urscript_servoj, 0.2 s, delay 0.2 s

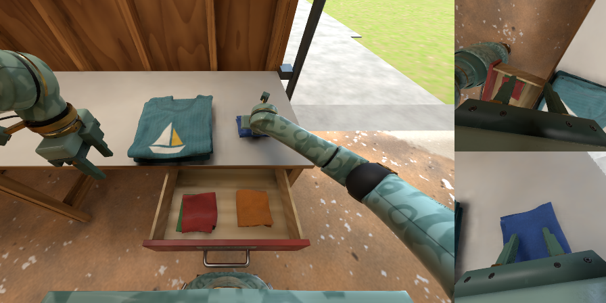R joints 63 19 -62 81 41 -82 -100, 679 -107 840, 70 0 -71, 0 -100 0, 49. L joints 105 72 -88 129 133 -115 16, 392 303 971, 0 0 -100, 98 18 0, 56. Torso joints 268. Base. Head 0 52. Camera 171 0 1296, 62 0 -78, 0 -100 0
servoj([1.1076, 0.3287, -1.0846, 1.4203, 0.7153, -1.4367, -1.7419]) # right
rq_move(141) # right
servoj([1.8289, 1.2514, -1.5297, 2.2468, 2.3243, -2.0118, 0.2765]) # left
rq_move(124) # left
set_torso([0.268])
set_base([0.000, 0.000, 0.0000])
set_head([-0.0007, 0.8996])

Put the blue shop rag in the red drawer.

servoj([1.0652, 0.3606, -1.0814, 1.5370, 0.7175, -1.5182, -1.6777]) # right
servoj([1.8295, 1.2514, -1.5297, 2.2477, 2.3247, -2.0121, 0.2775]) # left
set_base([0.000, 0.000, 0.0001])
